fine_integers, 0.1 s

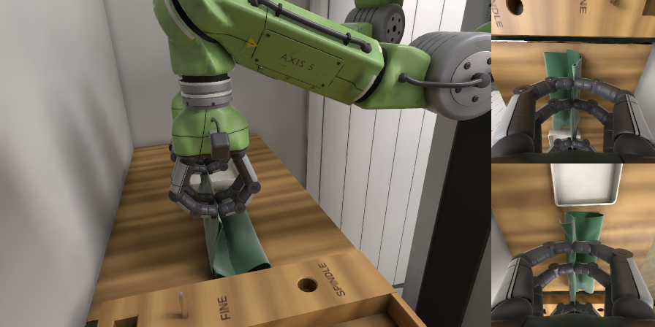R 524 0 81, 1 1 -100, -100 0 -1, 0, tips 18 -8 130, 18 6 131, -18 7 130, -18 -7 130. L 524 140 82, 1 0 -100, 100 0 1, 0, tips 18 8 130, 18 -6 130, -18 -7 131, -18 7 131. Base. Camera 554 516 314, -18 -90 -40, -98 22 -5
52379,-34,8115,-22122,22132,-70,0,1846,-803,13038,1842,610,13058,-1842,671,13049,-1842,-687,13032,52380,13981,8201,22202,22125,144,0,1841,753,13020,1842,-644,13048,-1842,-671,13062,-1843,708,13075,0,0,0

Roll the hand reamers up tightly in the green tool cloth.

48038,-81,7568,-22234,22214,40,0,1842,159,12456,1842,-927,12084,-1842,-880,12093,-1842,883,12085,48040,13931,7652,22269,22185,-13,0,1841,-156,12476,1842,896,12038,-1842,892,12014,-1842,-922,12027,11,9,2
